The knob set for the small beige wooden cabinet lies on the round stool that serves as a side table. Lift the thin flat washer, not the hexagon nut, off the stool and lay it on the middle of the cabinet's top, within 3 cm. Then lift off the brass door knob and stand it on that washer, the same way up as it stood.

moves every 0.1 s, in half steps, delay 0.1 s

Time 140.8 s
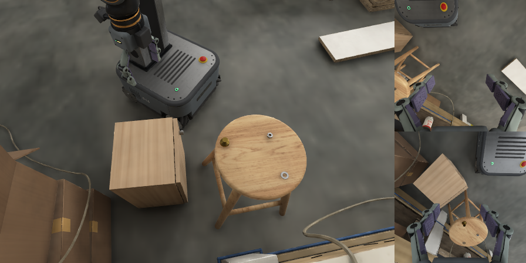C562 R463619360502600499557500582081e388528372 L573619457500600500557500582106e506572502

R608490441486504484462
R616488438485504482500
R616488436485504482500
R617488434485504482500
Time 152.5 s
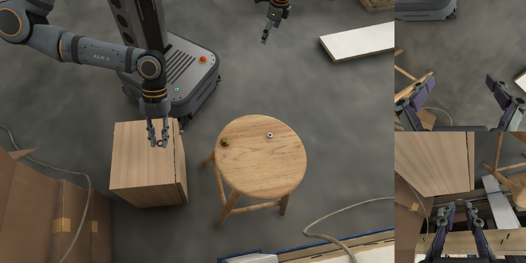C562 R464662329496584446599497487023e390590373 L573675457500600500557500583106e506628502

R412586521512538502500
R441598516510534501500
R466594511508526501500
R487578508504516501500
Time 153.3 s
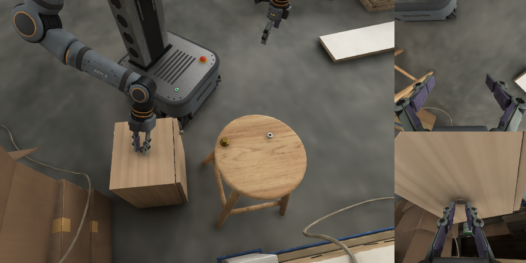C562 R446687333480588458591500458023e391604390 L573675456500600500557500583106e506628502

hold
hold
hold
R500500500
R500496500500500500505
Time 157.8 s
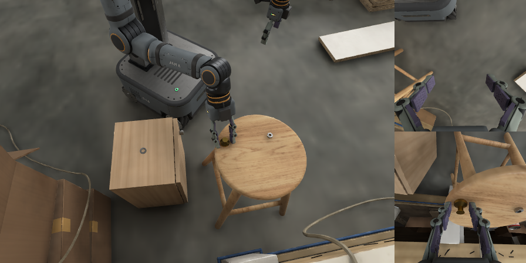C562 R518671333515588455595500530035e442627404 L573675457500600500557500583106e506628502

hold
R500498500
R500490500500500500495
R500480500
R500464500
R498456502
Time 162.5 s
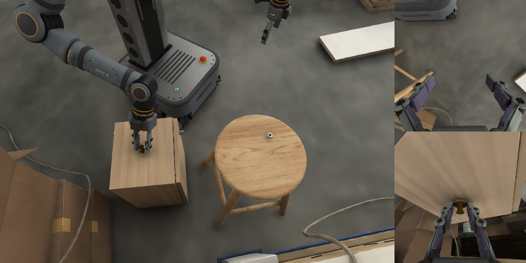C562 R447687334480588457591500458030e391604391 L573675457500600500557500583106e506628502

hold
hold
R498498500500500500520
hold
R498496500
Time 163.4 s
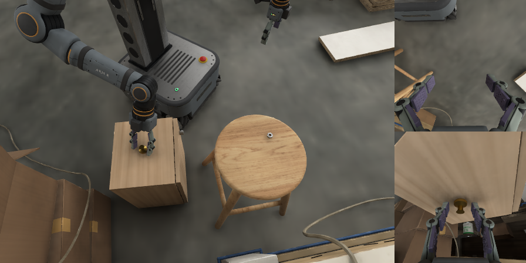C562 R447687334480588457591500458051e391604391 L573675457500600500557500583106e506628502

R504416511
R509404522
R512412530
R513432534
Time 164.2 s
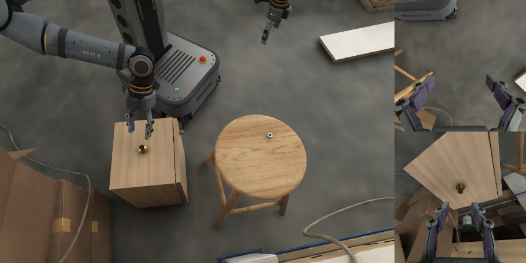C562 R449666340480588457591500459050e388579369 L573675456500600500557500582106e506628502

hold
hold
hold
hold
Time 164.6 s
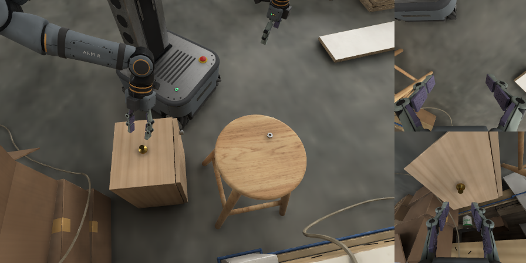C562 R449666340480588457591500458051e388579369 L573675456500600500557500583106e506628502

hold
hold
hold
hold
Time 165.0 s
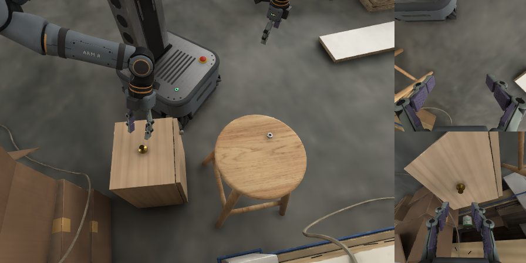C562 R449666340480588457591500458051e388579369 L573675457500600500557500583106e506628502

done
